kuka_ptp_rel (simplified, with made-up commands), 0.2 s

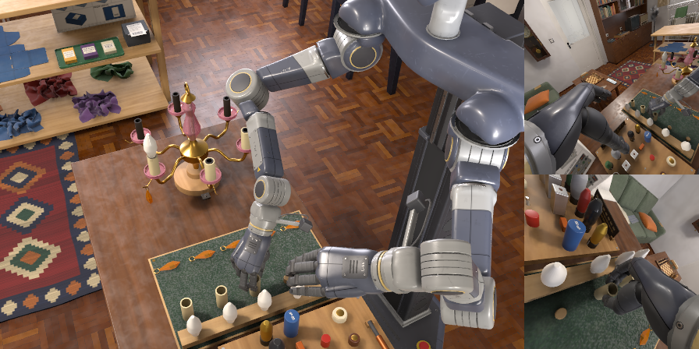R joints 19 64 -104 84 35 -47 50, 493 44 54, 0 0 -100, 81 58 0, 21, tips 15 30 124, 23 65 125, 6 66 125, -10 40 62, -21 39 56. L joints 50 71 -19 79 84 -111 -6, 486 310 432, -7 -42 -91, -85 50 -16, 96, tips 15 12 123, 21 -106 124, 4 -106 125, -13 -107 122, -28 -104 102. Torso joints 647. Base. Camera 830 738 1217, -32 -62 -72, -89 45 0

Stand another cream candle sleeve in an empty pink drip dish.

R: PTP_REL {A1 0.05, A2 0.34, A3 0.25, A4 0.31, A5 0.41, A6 -0.33, A7 -0.18}
R: GRIP(5.9)
R: SET_ring({ring_x 0.1, ring_y 0.0, ring_z -1.8})
R: SET_little({little_x -0.5, little_y -0.5, little_z -1.1})
